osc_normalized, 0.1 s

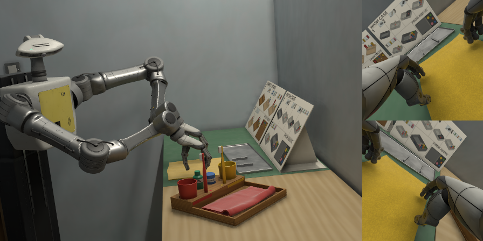R 697 113 823, 0 0 -100, 93 38 0, 56, tips 13 15 134, 25 87 135, 7 87 135, -11 87 131. L 624 292 825, 0 0 -100, -93 -37 0, 56, tips 13 -15 134, 25 -87 135, 7 -87 135, -12 -87 131. Base. Camera 1405 -1666 1416, -38 90 -20, 92 37 -10

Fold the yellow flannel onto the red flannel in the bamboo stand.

[0.001, 0.002, -0.030, -0.004, -0.005, 0.000, -0.08, 0.000, 0.000, 0.000, 0.000, 0.000, 0.000, 0.000, 0.000, 0.000, 0.000, 0.000, 0.000, -0.001, 0.002, -0.031, 0.000, 0.000, 0.000, -0.08, 0.000, 0.000, 0.000, 0.000, 0.000, 0.000, 0.000, 0.000, 0.000, 0.000, 0.000, 0.000, 0.000, 0.000, 0.000]
